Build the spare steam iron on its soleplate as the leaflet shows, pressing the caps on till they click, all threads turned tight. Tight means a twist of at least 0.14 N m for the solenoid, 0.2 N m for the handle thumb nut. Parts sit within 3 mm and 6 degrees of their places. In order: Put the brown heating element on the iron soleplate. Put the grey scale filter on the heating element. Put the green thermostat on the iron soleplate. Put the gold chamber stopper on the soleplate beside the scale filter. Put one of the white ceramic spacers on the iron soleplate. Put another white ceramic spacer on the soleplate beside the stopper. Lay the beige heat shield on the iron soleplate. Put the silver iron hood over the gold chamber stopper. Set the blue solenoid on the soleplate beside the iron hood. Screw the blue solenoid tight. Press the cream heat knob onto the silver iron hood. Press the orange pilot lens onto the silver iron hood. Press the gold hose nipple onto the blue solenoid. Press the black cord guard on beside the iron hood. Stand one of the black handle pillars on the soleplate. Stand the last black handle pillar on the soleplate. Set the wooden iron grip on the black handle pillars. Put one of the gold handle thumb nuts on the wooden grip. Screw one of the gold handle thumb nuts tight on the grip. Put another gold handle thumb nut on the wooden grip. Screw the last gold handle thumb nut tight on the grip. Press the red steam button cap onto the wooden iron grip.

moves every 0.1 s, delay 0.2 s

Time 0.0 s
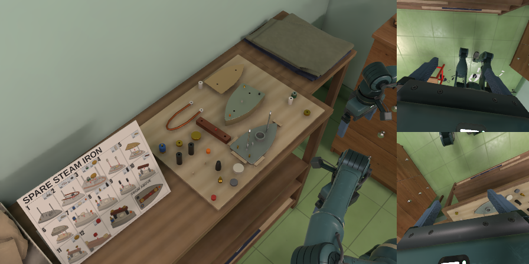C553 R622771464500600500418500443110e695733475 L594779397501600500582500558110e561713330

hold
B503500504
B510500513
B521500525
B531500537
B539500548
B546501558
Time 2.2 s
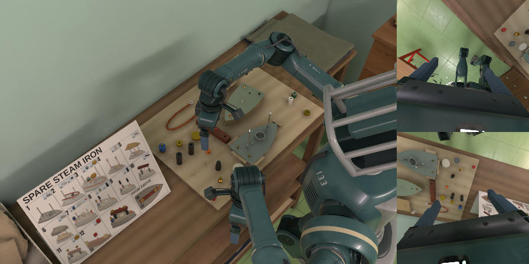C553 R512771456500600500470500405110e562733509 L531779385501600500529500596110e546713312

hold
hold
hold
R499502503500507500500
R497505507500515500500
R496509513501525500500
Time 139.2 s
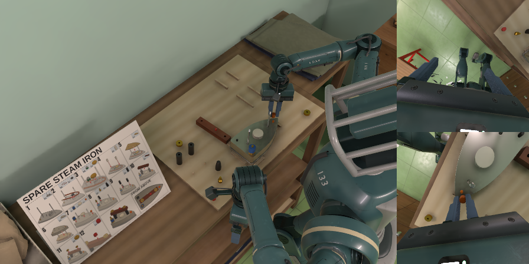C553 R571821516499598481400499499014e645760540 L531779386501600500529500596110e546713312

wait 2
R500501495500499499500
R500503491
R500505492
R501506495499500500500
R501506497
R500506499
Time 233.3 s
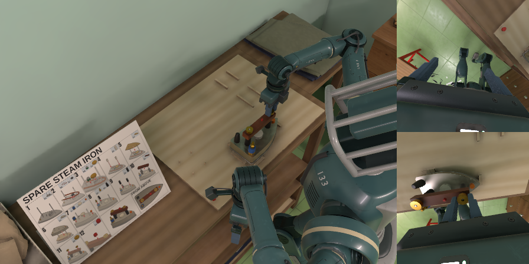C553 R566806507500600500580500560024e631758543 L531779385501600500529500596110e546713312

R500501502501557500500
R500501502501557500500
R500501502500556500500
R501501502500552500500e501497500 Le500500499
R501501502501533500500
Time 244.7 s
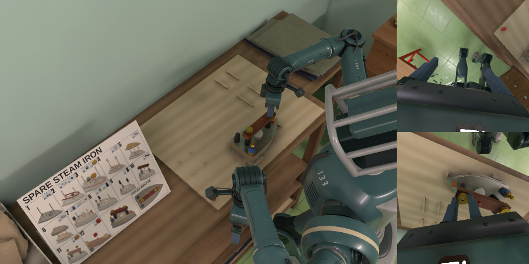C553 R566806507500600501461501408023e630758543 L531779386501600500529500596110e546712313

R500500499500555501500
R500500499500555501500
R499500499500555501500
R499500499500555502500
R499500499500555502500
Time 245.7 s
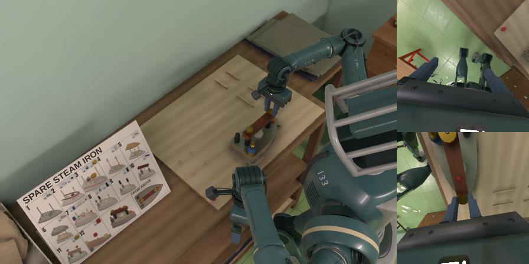C553 R566806507501600501442500581023e631758543 L531779386501600500529500596110e546712313

R498501499501555501500
R498501500501555501500
R498501500501556501500
R498501500501555501500
R498501500501555501500
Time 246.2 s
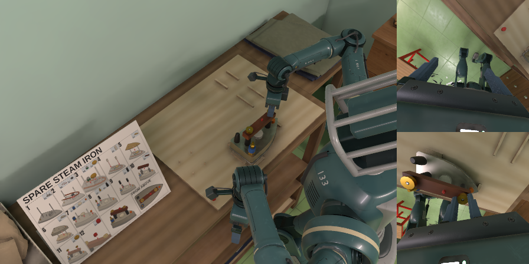C553 R566806507500600501542499591023e631758543 L531779386501600500529500596110e546712313

R498501500501555501500e501497499
R498501501501555501500
R499501501501556501500
R499501501501556501500
R499501501501556501500
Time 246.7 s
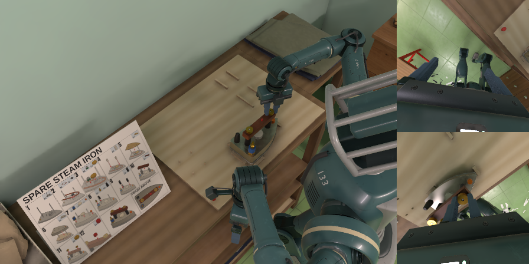C553 R566806507500600501600500508023e630758543 L531779385501600500529500596110e546712313

R499501501500552501500
R499501501500531501500
R500501500501511501510
hold
hold
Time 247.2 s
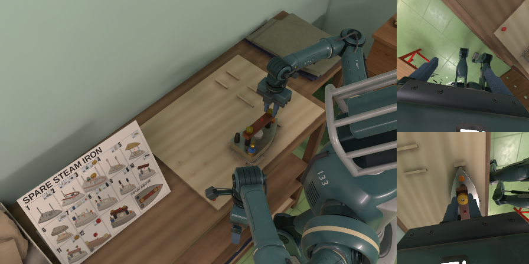C553 R566806507500600501574500433023e630758543 L531779385501600500529500596110e546712313

hold
hold
hold
R499499501500476500500
R500499501499453500500
R500499500500446499500
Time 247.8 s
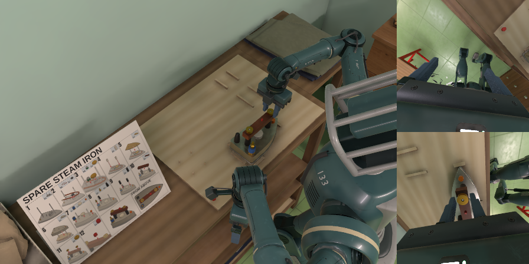C553 R566806507500600501578501437033e630758543 L531779386501600500529500596110e546712313

R500500500500445499500
R500500500500445500500e500497500 Le501500500
R500500500500445500500 Le499503499
R500499500500445500500
R500500500500445499500
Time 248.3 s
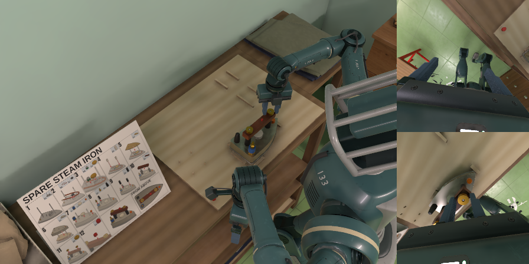C553 R566806507500600501594500535033e631758543 L531779386501600500529500596110e546713312

R500500500500445500500
R500500500500444500500
R500500500500445500500
R500500500500445500500
R500500500500445500500
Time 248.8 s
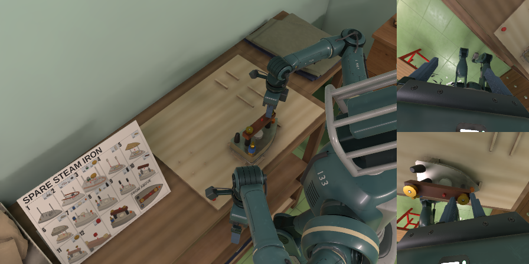C553 R566806507500600501516499599033e631758543 L531779386501600500529500596110e546713312

R500500500500444500500e500498499
R500500500500445499500
R500500500500445500500
R500501500500445500500
R500500500500445500500
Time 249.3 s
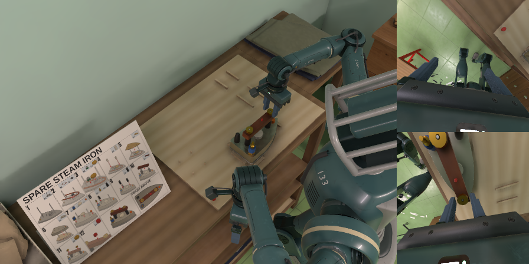C553 R566806507500600501422499562033e631758543 L531779386501600500529500596110e546712312

R500500500500445499500
R500500500500445499500
R500500500500444500500
R500500500500445500500e501497500 Le501500500
R500500500500445500500
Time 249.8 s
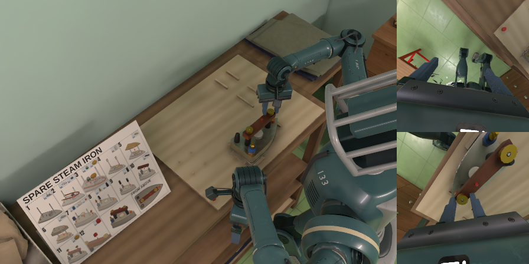C553 R565806507500600501408500462033e631759543 L531779386501600500529500596110e546712312

R500500500500445500500
R500501500500445499500
R500500500500449500480
R500500500500468500500
hold
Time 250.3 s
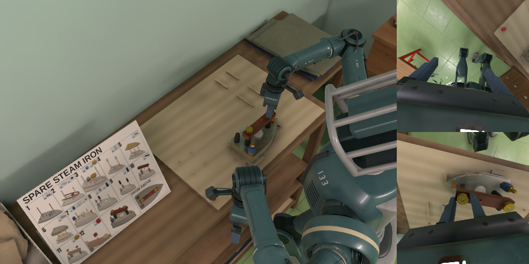C553 R565806507500600501487501401033e631758543 L531779386501600500529500596110e546712312

hold
R500500500500504500500
R500500500500523500500
R500500500500544500500
R500500500500554500500
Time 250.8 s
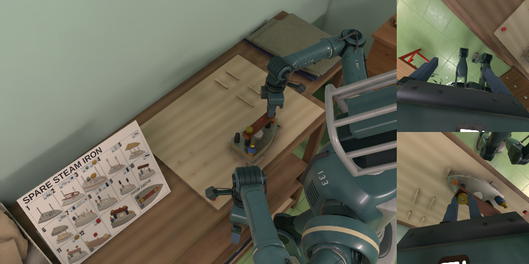C553 R566806507500600501498501400023e631758543 L531779386501600500529500596110e546712312

R500500500500555500500
R500500499500555500500
R500500499500555500500e500497500 Le501500500
R500500499500555500500
R499500499500555501500
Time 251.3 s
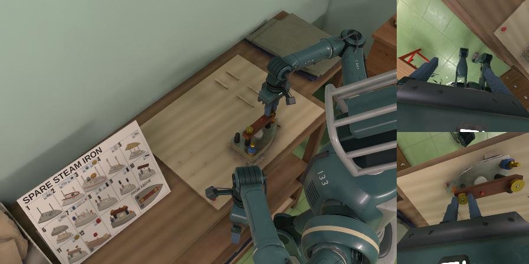C553 R566806507500600501414500450023e631758543 L531779386501600500529500596110e546712313

R499500499500555501500
R499500499500555501500
R499500499500555501500
R499500499501555501500
R499500499501556501500
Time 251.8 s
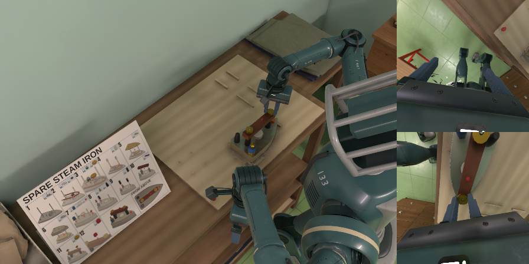C553 R566806507500600500413500550023e631758543 L531779386501600500529500596110e546712313

R498500499500555501500
R498500499500555501500e500497499
R498500500500555501500
R498500500501555501500
R498500500501555501500
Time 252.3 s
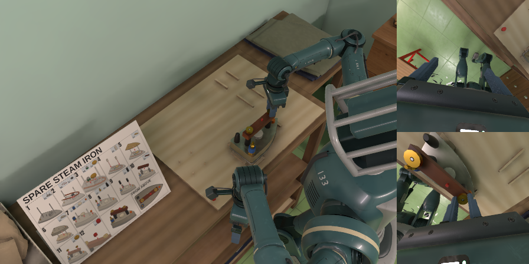C553 R566806507500600500501500600023e631758543 L531779386501600500529500596110e546712313

R498500500501555501500
R498500500501555501500
R498500500501555501500
R499500501501556501500
R499500501501555501500
